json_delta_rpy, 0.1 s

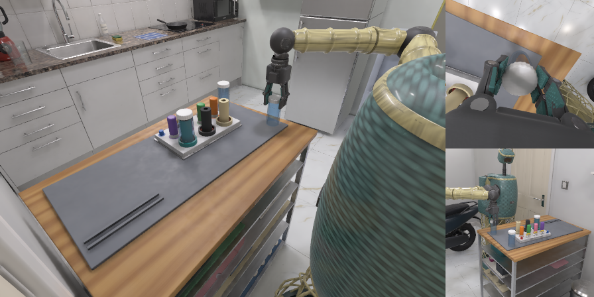R 513 -455 114, -1 0 -100, -100 3 1, 53. Base. Camera 168 403 546, 47 -65 -60, -82 -57 -2

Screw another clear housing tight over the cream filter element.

{"arm": {"position": {"x": -0.4, "y": 1.3, "z": 1.0}, "grip": 0.40}}
